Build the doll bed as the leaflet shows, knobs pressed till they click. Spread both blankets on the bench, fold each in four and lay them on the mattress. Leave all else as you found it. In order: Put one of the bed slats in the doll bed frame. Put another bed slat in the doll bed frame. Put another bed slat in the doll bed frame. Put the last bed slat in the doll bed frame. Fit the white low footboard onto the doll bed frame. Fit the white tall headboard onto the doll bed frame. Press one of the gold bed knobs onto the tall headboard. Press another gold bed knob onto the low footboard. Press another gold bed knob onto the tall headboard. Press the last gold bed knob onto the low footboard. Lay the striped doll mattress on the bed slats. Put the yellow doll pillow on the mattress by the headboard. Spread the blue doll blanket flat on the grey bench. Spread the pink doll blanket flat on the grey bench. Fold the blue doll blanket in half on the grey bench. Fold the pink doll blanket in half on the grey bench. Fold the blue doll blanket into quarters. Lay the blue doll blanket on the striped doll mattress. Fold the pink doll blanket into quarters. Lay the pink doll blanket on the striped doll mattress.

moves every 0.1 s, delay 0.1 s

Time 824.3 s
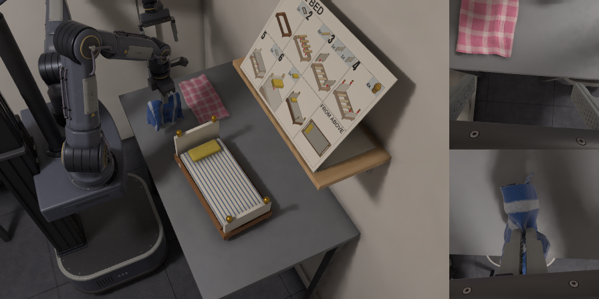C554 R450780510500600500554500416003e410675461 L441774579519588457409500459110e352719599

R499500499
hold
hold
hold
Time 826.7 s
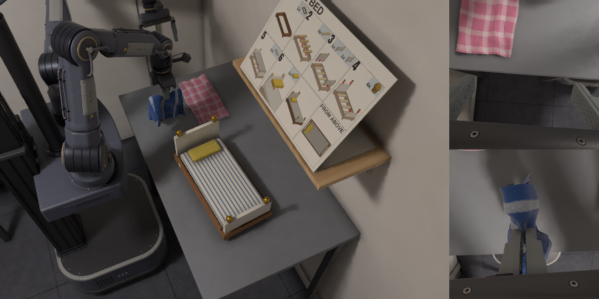C554 R452773509500600500544500410003e409673458 L441774579519588457409500459110e352719599

R510466497500515500500
R511465497500515500500e494498496
R511466496500515500500
R511468495500515500500
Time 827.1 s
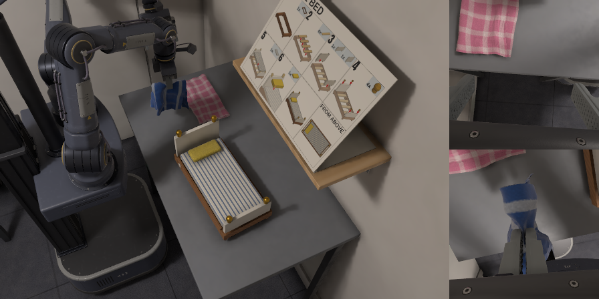C554 R457757509500600500522500402003e406672454 L441774579519588457409500459110e352719599

R512473492500515500500
R514478489500514500500
R516484485500515500500
R518488482500515500500
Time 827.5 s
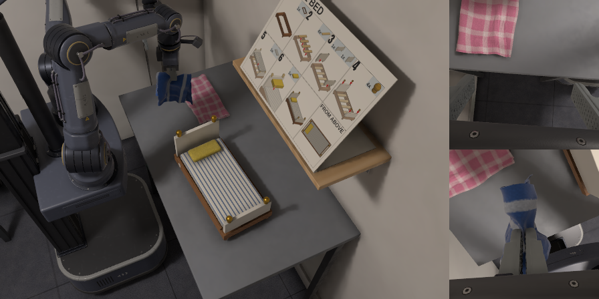C554 R462747506500600500501500400003e407671452 L441774579519588457409500459110e352719599

R518491480500515500500
R519491480500515499500
R518490480500515499500
R517490481500514500500
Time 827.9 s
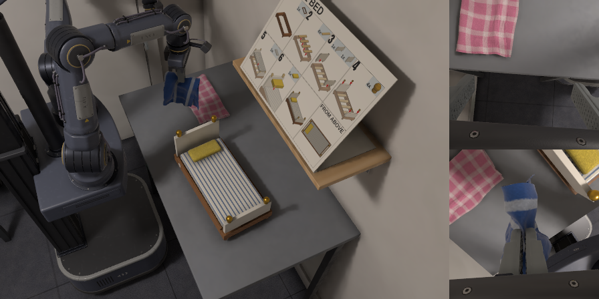C554 R470743498500600500479500402003e409671451 L441774579519588457409500459110e352719599

R518491480500515500500
R518491480500515500500
R518491479500515500500
R517493479500514499500
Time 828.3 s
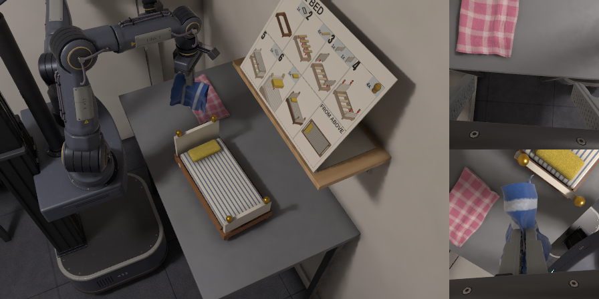C554 R477740492500600500462500408003e411671450 L441774579519588457409500459110e352719599

R517496477501515498500e503501500
R516498475502515498500
R516500473502514498500
R515502472502514498500
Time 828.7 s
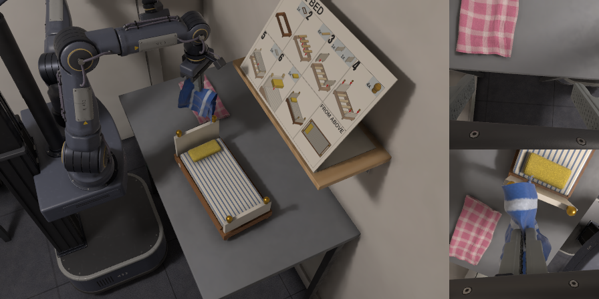C554 R485738482502600502441503419003e413671448 L441774579519588457409500459110e352719599

R515503472502514497500
R515502471503514497500
R515502471503514497500
R515502470503515497500
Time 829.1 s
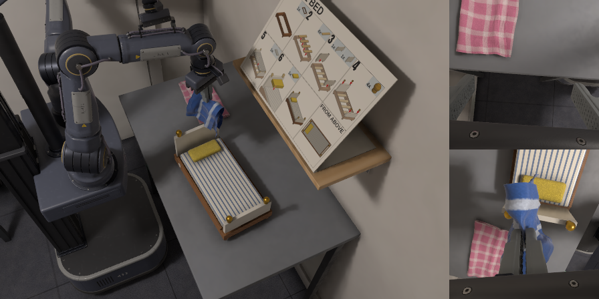C554 R491739472506600504428507431003e413671445 L441774579519588457409500459110e352719599

R516503472503514496500
R516505472503512496500
R518508473503509495500
R519510475503506495500
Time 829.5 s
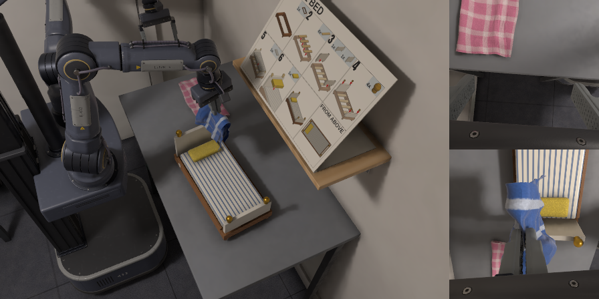C554 R499741459512599507416514448003e415670440 L441774579519588457409500459110e352719599

R521513476504503494500
R522515477504501493500
R522516477504500492500
R522516478504500492500
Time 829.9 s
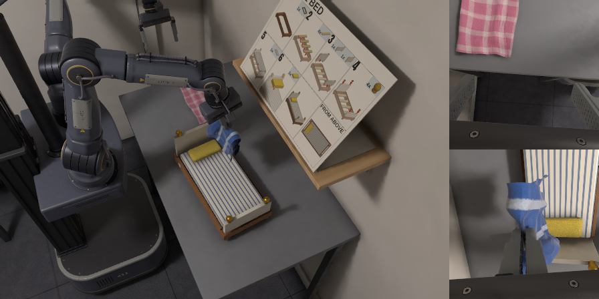C554 R508747450521597512415524452003e420671436 L441774579519588457409500459110e352719599

R522516478504500493500
R522516478504500493500
R521516478504500492500
R520515479504500491500
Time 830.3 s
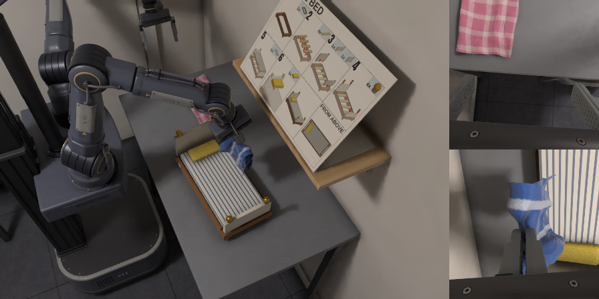C554 R517754441530594517418535454003e426672433 L441774579519588457409500459110e352719599

R518516481505500491500
R515516484506500490500
R511515487506500490500
R509514488506500489500
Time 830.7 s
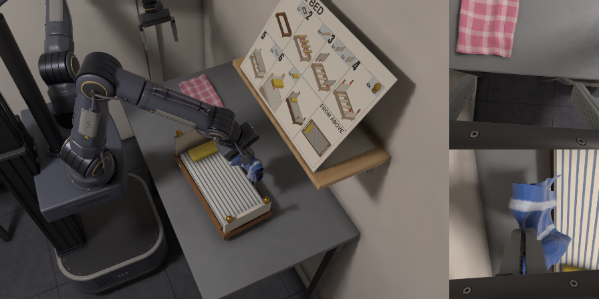C554 R524761434542587524424549457003e430674426 L441774579519588457409500459110e352719599

R506510491504500491500
R503506494503500494500
hold
hold
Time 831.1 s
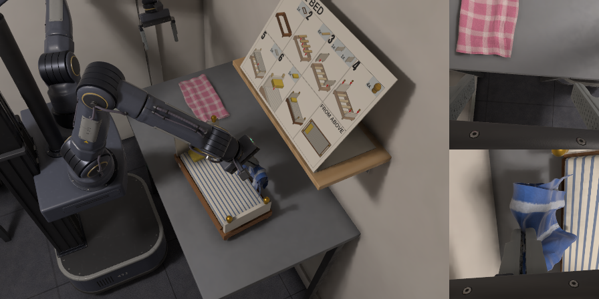C554 R527765431551581528429558460003e431675422 L441774579519588457409500459110e352719599

R499500500
R499500499
hold
hold
hold
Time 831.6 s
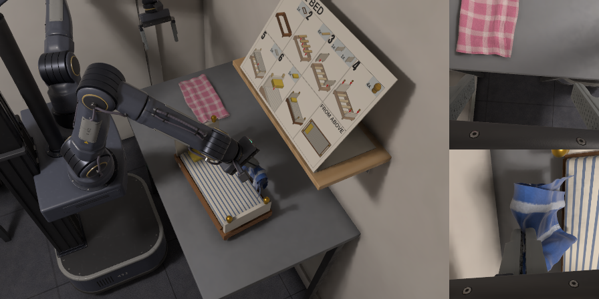C554 R527765431551581529430559460003e431675422 L441774579519588457409500459110e352719599

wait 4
R500501500501500499500
R501504500502500498500
R502508501503500495500
R502512502504500493500
R503513503504500492500
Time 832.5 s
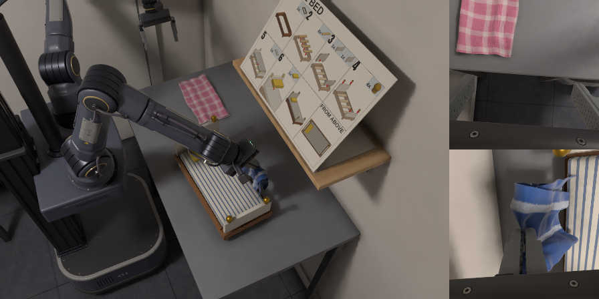C554 R528767432555577531433563462003e433676419 L441774579519588457409500459110e352719599

R503513502504500492500
R501513502505500492500
R498513499504500492500
R495511496503500493500
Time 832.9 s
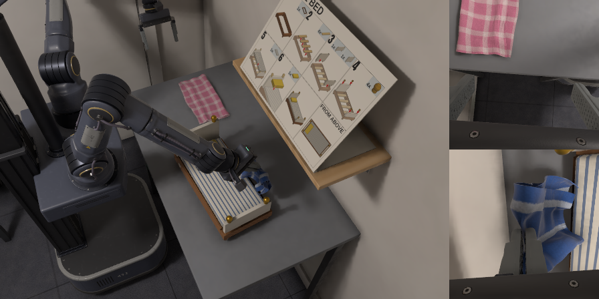C554 R529773433563569536440572466003e436678413 L441774579519588457409500459110e352719599

R492510494503500495500
R491508493503500496500
R489508493502500496500
R489509493502500495500
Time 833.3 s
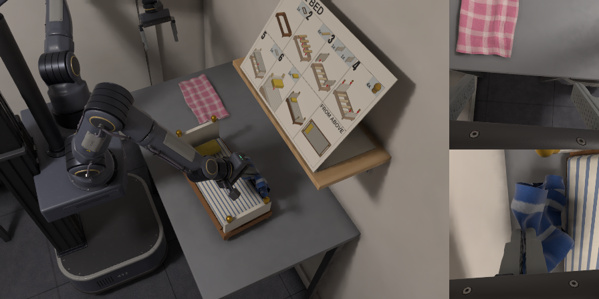C554 R526778431568563538445578469003e437679410 L441774579519588457409500459110e352719599

R488509492502500495500
R488509492502500496500
R488509492502500496500
R489509493502500496500
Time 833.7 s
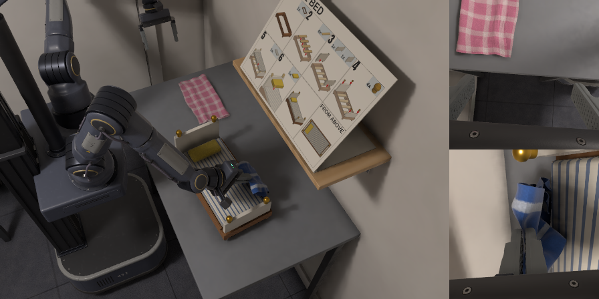C554 R522781428571558540449581471003e438680409 L441774579519588457409500459110e352719599

R489509492502500496500
R489507493502500497500
R488506492502500497500
R488505492
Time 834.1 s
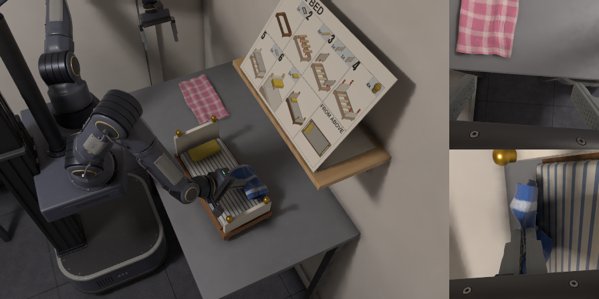C554 R517785425574553541454585474003e441682408 L441774579519588457409500459110e352719599

R488504492501500498500
R489503492502500498500
R489503492502500497500
R488504492
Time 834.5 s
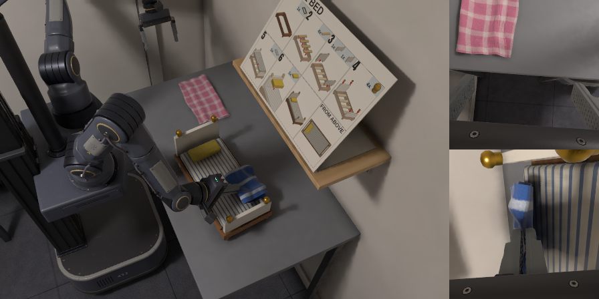C554 R512787422576550543457587476003e443684406 L441774579519588457409500459110e352719599

R488504492501500498500
R488504492501500498500
R488505492501499498500
R489504492501500498500
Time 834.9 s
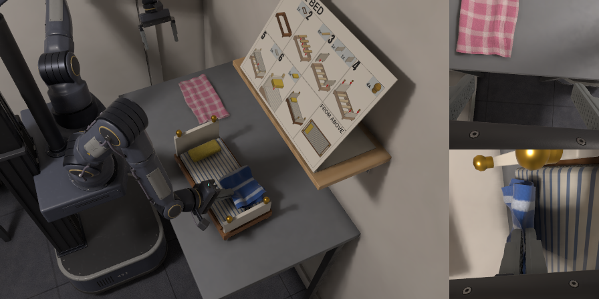C554 R508789418577547543459588477003e445686404 L441774579519588458409500459110e352719599

R489504492501500497500
R489504492
R489504493501500498500
R492502494
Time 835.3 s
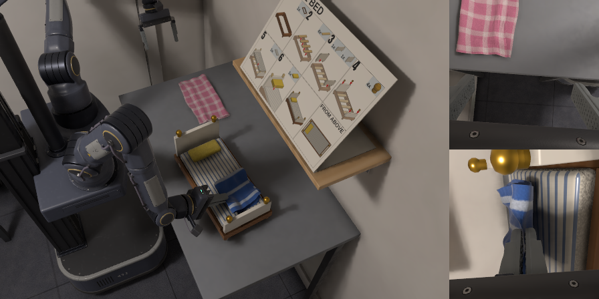C554 R503790415578544544462590478003e447689402 L441774579519588458409500459110e352719599

R494501496501500499500
R497500498
hold
hold
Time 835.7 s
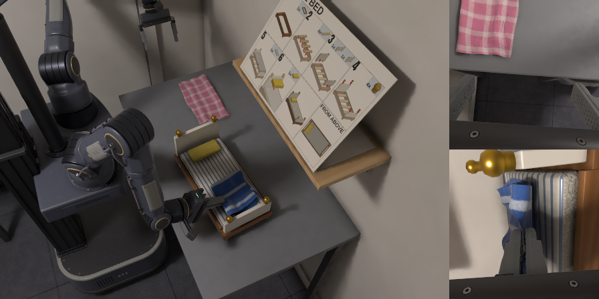C554 R502791414579543544463590479003e448689401 L441774579519588458409500459110e352719599

hold
R499500499
hold
R499501498
R499502497
R499502496
R499502496
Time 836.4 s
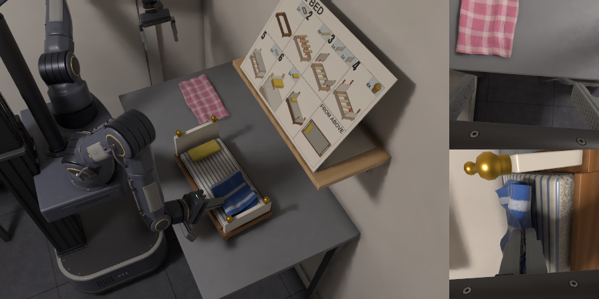C554 R502792413579543544463590479003e448690400 L441774579519588458409500459110e352719599

R499501497
hold
R500500499
hold
hold
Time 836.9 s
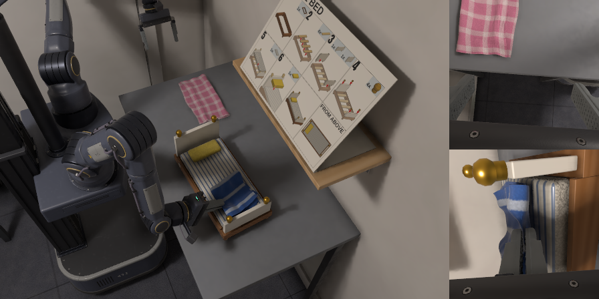C554 R502793412579543544463590479003e449691400 L441774579519588458409500459110e352719599

hold
R499499500500500500512
hold
hold
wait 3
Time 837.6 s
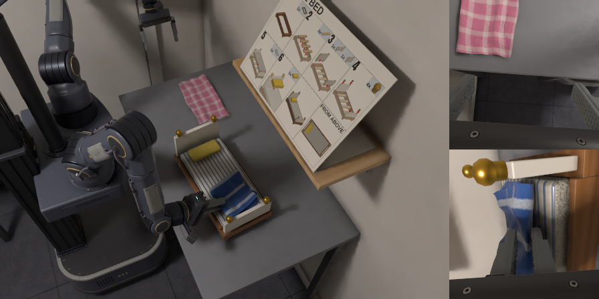C554 R502793412579543544463590479015e449691400 L441774579519588458409500459110e352719599

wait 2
R498499499
R497499498
R495499497
R493499496
R491499495
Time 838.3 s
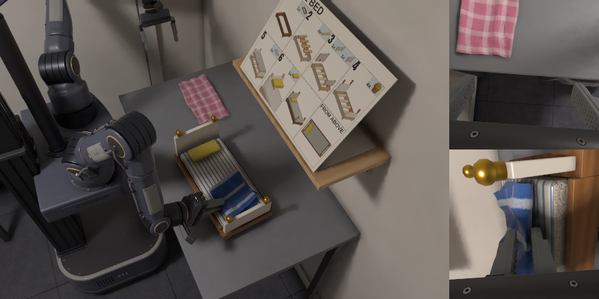C554 R500792412579543544463590479015e448691399 L441774579519588458409500459110e352719599

R491499495
R491498495
R491497495
R491496495499500502500
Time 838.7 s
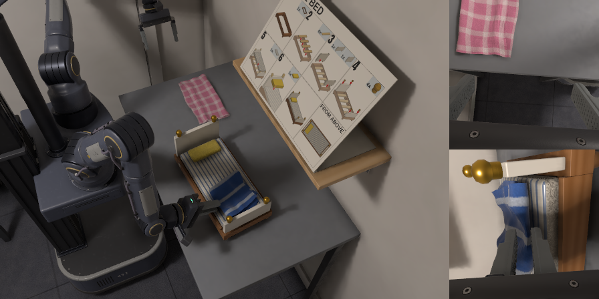C554 R497792410579543544463590479015e447690398 L441774579519588458409500459110e352719599

R491495494498500503500
R490494495498500504500
R490494494498500504500
R492495496498500503500
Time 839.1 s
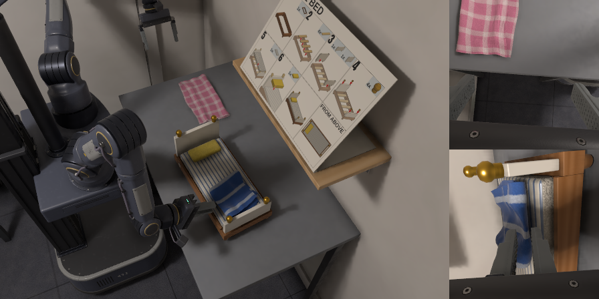C554 R493790408577547543459588477015e441686399 L441774579519588458409500459110e352719599

R495497497499500502500
R497498499
hold
hold
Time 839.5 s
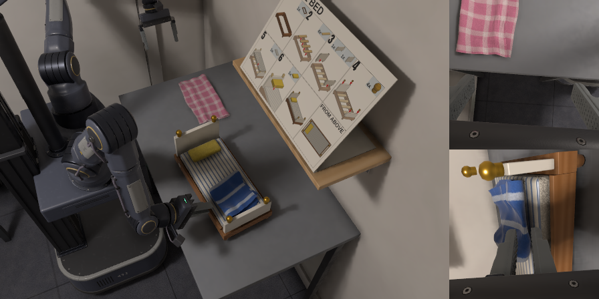C554 R492789407576550542457587476015e439684400 L441774579519588458409500459110e352719599

hold
R500498501499499502503
R501495503497499505507
R503491506495500509500
R503489509493500513507
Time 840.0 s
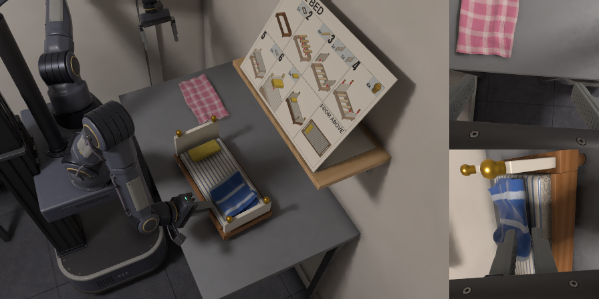C554 R492788407574553542454585474022e436682401 L441774579519588458409500459110e352719599

R504487512492500515500
R504487511492500516507
R505489511492500515500
R506491511492500513500
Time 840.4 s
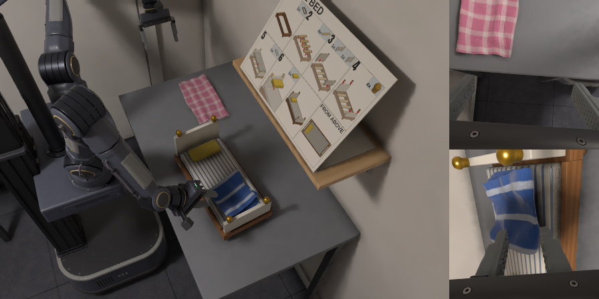C554 R494783412559572535437569464036e418674405 L441774579519588458409500459110e352719599

R506493512493500512508
R507494512493500512500
R507495513493501513508
R507495515492501515500
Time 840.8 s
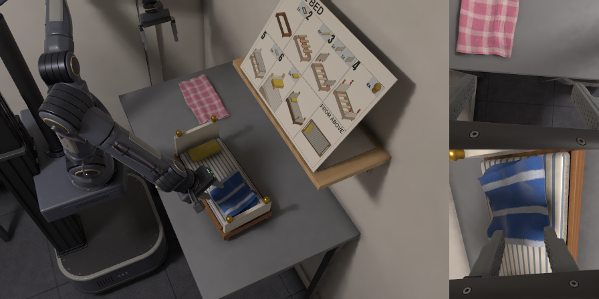C554 R497780417548583528428555458044e416674405 L441774579519588458409500459110e352719599

R508495515492501516508
R508495514491501515500e523500520
R508494515491500515507
R507493517491500515500
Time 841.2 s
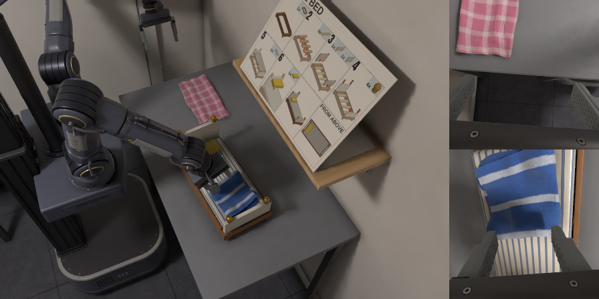C554 R500778423529594517418534454060e422674410 L441774579519588458409500459110e352719599

R507494515492501514503
R505495511494500511500
R503496507497500507500
R501498502499500503500
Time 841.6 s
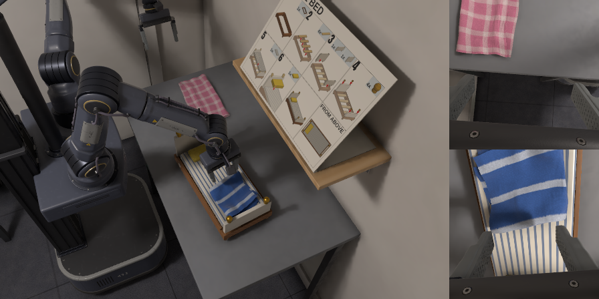C554 R504776430509599505414510451070e433675421 L441774579519588458409500459110e352719599

R500499500
hold
R499500500500500500500
hold
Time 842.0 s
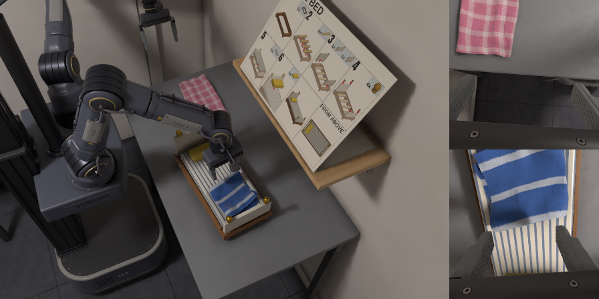C554 R504775431508600504413509451070e433675421 L441774579519588458409500459110e352719599

hold
R498503501500500501500
R496507503499500502500
R494514507498500503500
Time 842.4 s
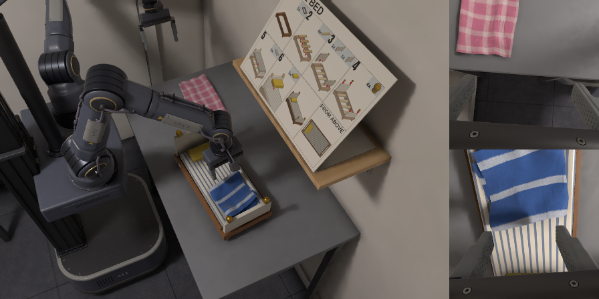C554 R503777432506600503413507451070e434676422 L441774579519588458409500459110e352719599

R493519511498500503503
R492522512498500504500
R492521511498500503500
R494520508499500502500
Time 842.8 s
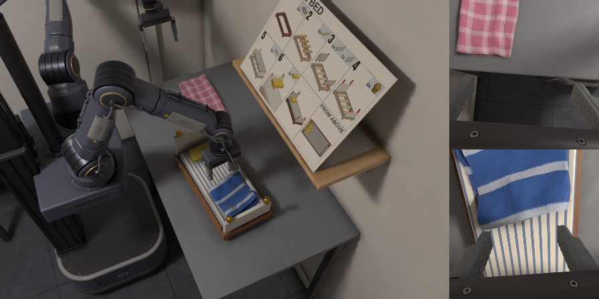C554 R501784436502600501413502451073e438677426 L441774579519588457409500459110e352719599

R497517504500500501500
R498515501500500501500
R499514500
R499513499
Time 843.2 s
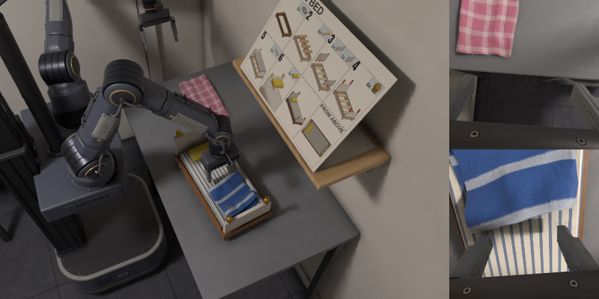C554 R500792437500600500413500451073e443680430 L441774579519588458409500459110e352719599

R500512499
R500509498
R501506497
R501502495
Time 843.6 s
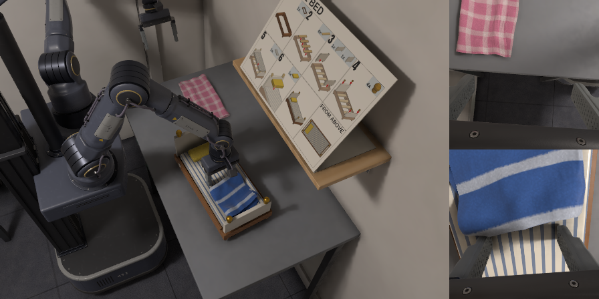C554 R500796437500600500413500451073e445681431 L441774579519588457409500459110e352719599

R503500494
R503499494
R502500494
R502500494
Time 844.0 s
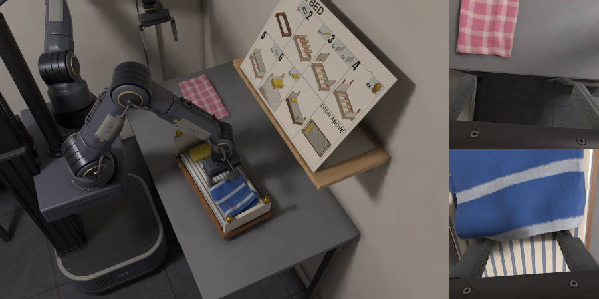C554 R501796435500600500413500451073e446682430 L441774579519588457409500459110e352719599

R502500494
R501499496
R501499497
R500499498500500500497
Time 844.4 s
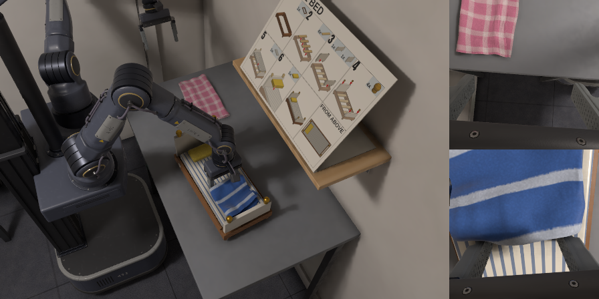C554 R502796433500600500413500451073e447682430 L441774579519588457409500459110e352719599

R500500499500500500508
hold
hold
R499499499
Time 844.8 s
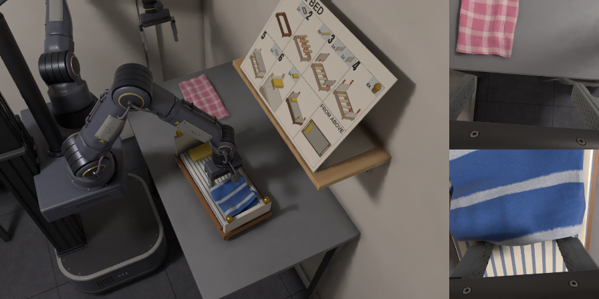C554 R502797433500600500413500451071e447682430 L441774579519588457409500459110e352719599

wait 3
R499498500
R498497501
R498493502
R498490502
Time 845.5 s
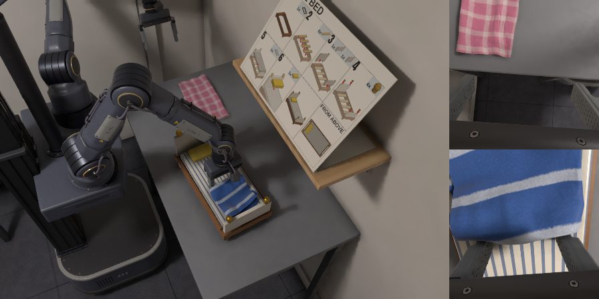C554 R502796434500600500413500451071e447682430 L441774579519588457409500459110e352719599

R499487501
R499486500
R500486498
R501488496
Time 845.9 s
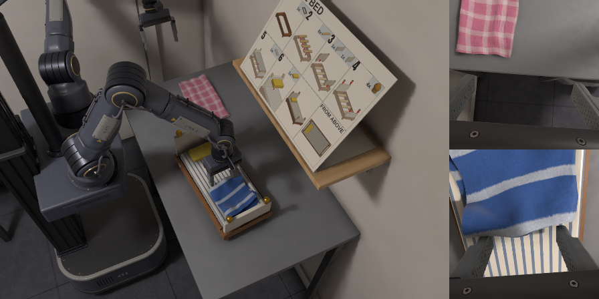C554 R502790434500600500413500451071e443680429 L441774579519588457409500459110e352719599

R503491493
R505495490
R505499488
R505502488
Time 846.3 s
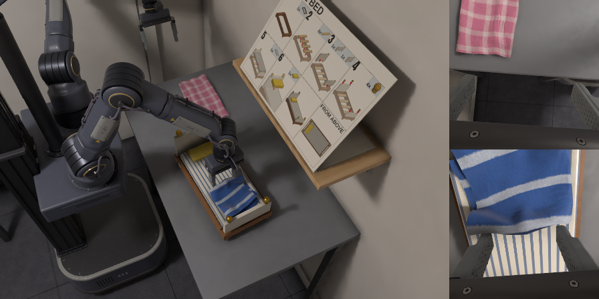C554 R504788431500600500413500451071e442679427 L441774579519588457409500459110e352719599

R504505491
R503508495
R501511497
R499512499
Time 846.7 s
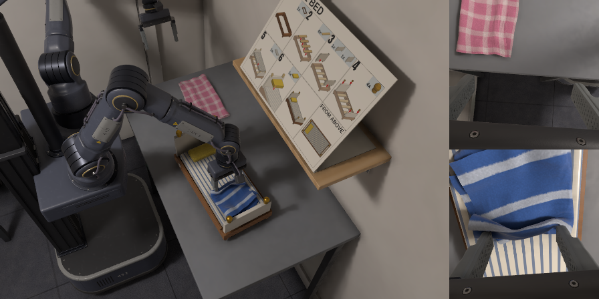C554 R505790428500600500413500451071e445681427 L441774579519588457409500459110e352719599

R499511499
R499509500
R499508500
R499506500
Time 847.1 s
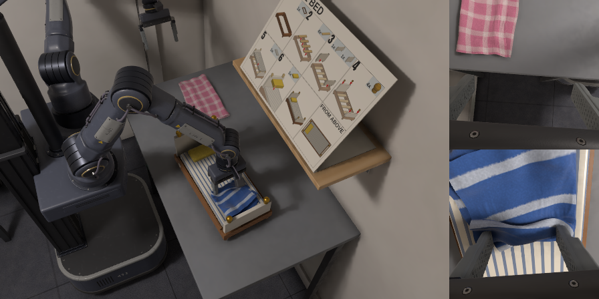C554 R505795428500600500413500451071e448683428 L441774579519588457409500459110e352719599

R500504499
hold
R499502499
hold
hold
